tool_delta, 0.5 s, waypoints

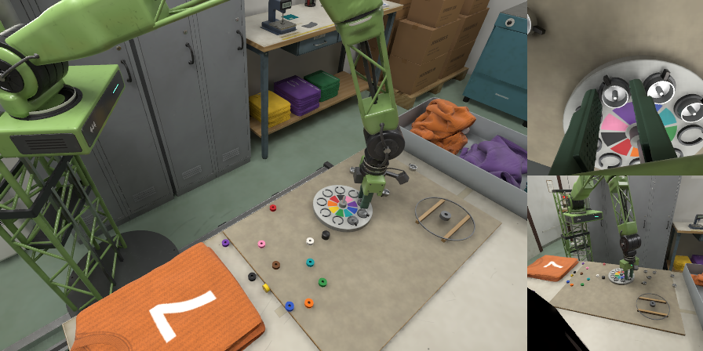R 294 711 636, 0 100 0, -8 0 -100, 30. Base. Camera 741, 0 68 73, 100 1 0

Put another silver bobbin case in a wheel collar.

R505474470500501480510 B500500500
